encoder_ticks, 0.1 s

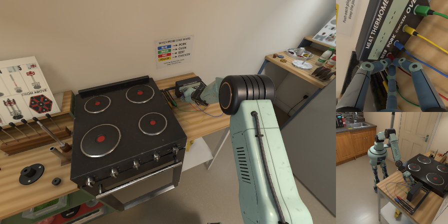R joints 3 49 81 125 19 42, 766 25 57, 78 23 -58, -55 -17 -82, 5, tips 0 -10 146, 9 5 147, -10 6 146. Torso joints 278. Base. Camera 53 203 668, 68 -6 -73, -9 -100 0
2083,2610,2969,3466,2267,2529,5,0,-10,146,9,5,147,-10,6,146,278,0,0,2048

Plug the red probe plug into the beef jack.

2097,2561,3036,3474,2287,2510,17,0,-20,146,17,10,146,-17,10,146,278,0,0,2048
